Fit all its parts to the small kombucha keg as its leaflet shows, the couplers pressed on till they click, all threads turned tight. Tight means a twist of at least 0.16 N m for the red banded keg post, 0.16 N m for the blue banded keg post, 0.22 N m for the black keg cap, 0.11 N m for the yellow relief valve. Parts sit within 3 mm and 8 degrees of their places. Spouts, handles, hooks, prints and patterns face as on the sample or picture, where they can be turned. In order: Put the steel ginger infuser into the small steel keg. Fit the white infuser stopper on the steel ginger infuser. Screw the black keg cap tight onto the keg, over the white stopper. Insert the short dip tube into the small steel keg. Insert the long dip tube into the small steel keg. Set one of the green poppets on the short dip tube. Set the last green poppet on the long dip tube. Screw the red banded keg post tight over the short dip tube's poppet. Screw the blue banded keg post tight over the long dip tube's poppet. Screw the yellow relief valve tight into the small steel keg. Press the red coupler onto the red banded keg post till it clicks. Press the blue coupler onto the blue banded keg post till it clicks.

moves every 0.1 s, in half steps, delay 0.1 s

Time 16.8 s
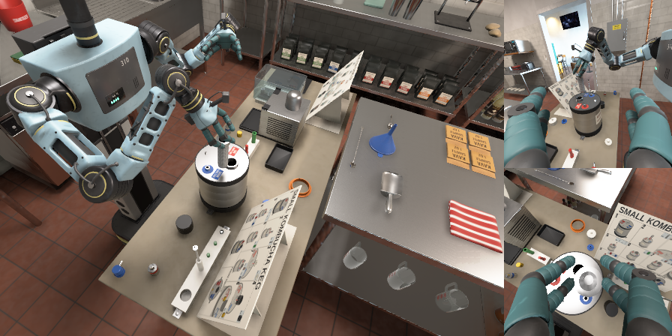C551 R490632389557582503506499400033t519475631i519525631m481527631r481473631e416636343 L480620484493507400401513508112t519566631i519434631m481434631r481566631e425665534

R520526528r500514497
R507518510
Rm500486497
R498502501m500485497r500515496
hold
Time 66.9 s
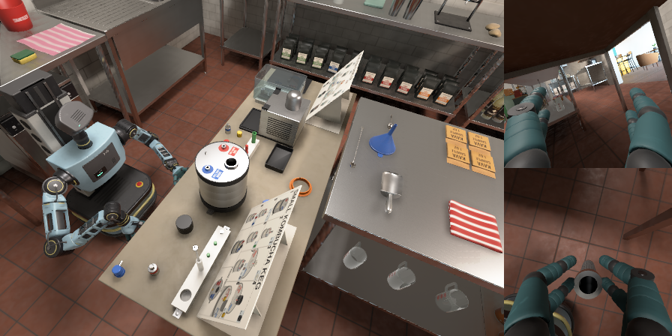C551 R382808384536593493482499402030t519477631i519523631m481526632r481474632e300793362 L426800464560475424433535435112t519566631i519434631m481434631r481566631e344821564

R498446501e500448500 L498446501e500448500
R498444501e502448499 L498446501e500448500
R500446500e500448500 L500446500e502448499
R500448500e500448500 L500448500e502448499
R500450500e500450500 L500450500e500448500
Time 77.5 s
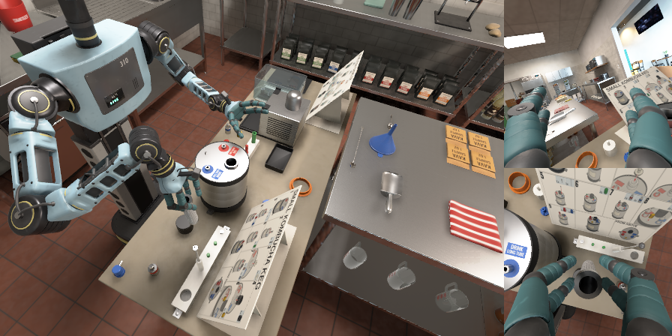C551 R465658346536593493483499402030t519477631i519523631m481526632r481474632e383642323 L509650427561475425433535435112t519566631i519434631m481434631r481566631e426669527

hold
hold
hold
hold
hold
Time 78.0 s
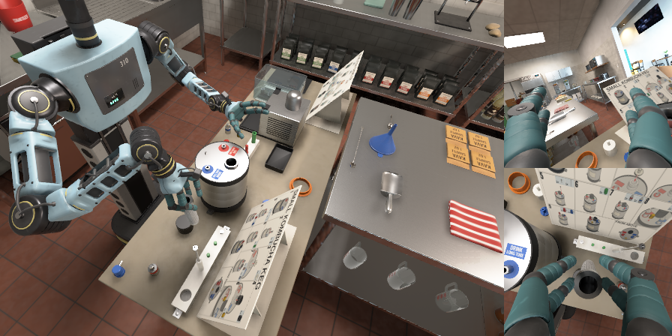C551 R466658346536593493483499402030t519477631i519523631m481526632r481474632e384642323 L509650427561475425433535435112t519566631i519434631m481434631r481566631e426669527

hold
hold
Re494476487
Re488448475
Re481422465
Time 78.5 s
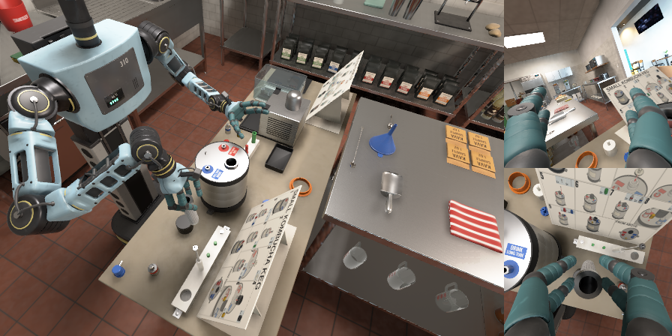C551 R466658346536593493483499402030t519477631i519523631m481526632r481474632e383642323 L509650427561475425433535435112t519566631i519434631m481434631r481566631e426669527

Re483418468
Re486420475
Re486424480
Re489426485
Re488428488
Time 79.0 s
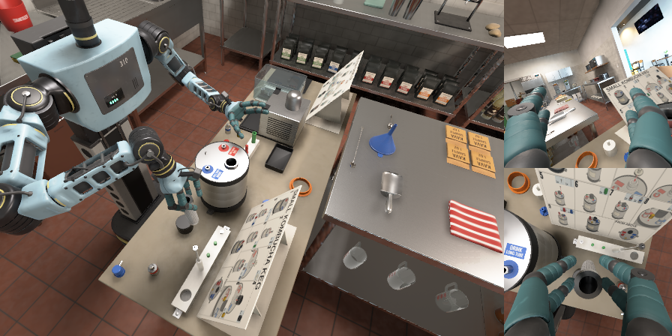C551 R466658346536593492483499402030t519477631i519523631m481526632r481474632e380625316 L509650427561475425433535435112t519566631i519434631m481434631r481566631e426669527

Re492440493
hold
hold
hold
R498500501
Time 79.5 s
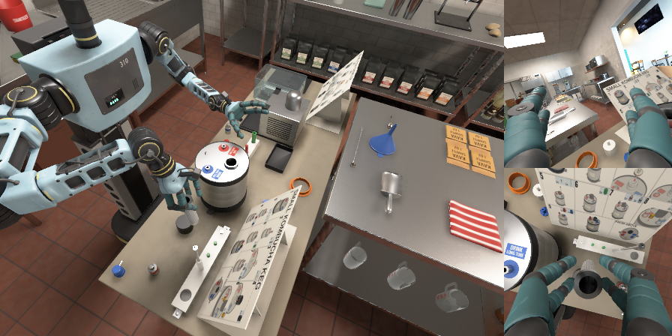C551 R466658346536593493483499402030t519477631i519523631m481526632r481474632e378614315 L509650427561475425433535435112t519566631i519434631m481434631r481566631e426670527

hold
R498496501 L502500504501500502500t500495500i500505500m500505500r500495500
R498476501 L519506518508504512500t500488500i500512500m500512500r500488500
R500450504500498500500 L542514538514508526500t500488500i500512500m500512500r500488500
R518428525501490502500 L567514564522508543500t500489500i500511500m500511500r500489500
R537418551500482504500 L583510585527504554500t500489500i500511500m500511500r500489500
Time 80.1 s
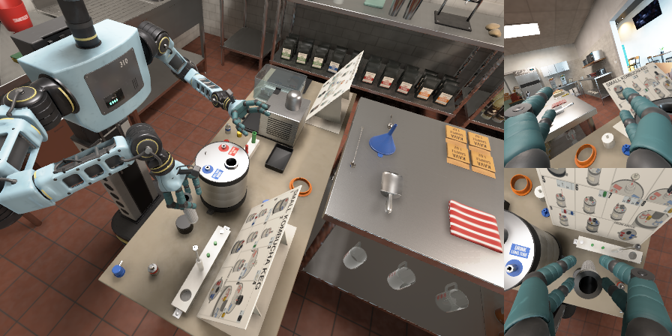C551 R466654346536593493483499401030t519477631i519523631m481526632r481474632e379614315 L513652430560484422428532438094t519554631i519445631m481445631r481555631e429667530

R558426579501476506500 L586502599531496563500t500489500i500511500m500511500r500489500e556408560
R570438598499474507500 L581496604534486568500t500489500i500511500m500511500r500489500e550416545
R575450609501474506500 L558500597534478573500t500489500i500511500m500511500r500489500
R572454612501474506500 L538508586535470572500t500490500i500511500m500511500r500489500
R570456613501474506500e605468579 L512528569536466569500t500496500i500504500m500504500r500496500
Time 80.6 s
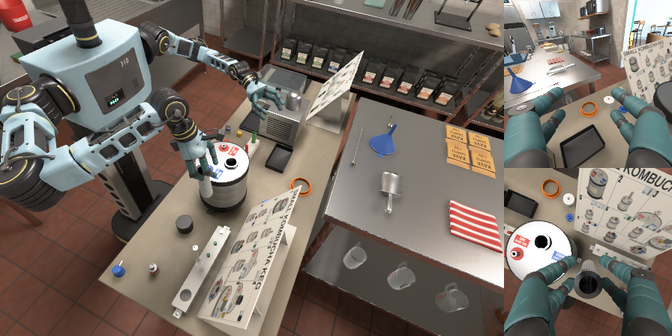C551 R479640364531595499501499400030t519477631i519523631m481526632r481474632e398608322 L530654450561532427422509438063t519538631i519459631m481459631r481541631e441648542

R568456614500474504500e595464586 L492544554538464568500t500496500i500505500m500505500r500495500
R567460617500474504500 L469566538540464567500t500496499i500505499m500505499r500495499
R565468616502474504500 L453578526541464565500t500484497i500524495m500524495r500476495
R547496593502478504500 L438588513543464559500t500494499i500509499m500509499r500491499
R530524559501484502500 L427592505543466555500t500503500i500498500m500498500r500502500
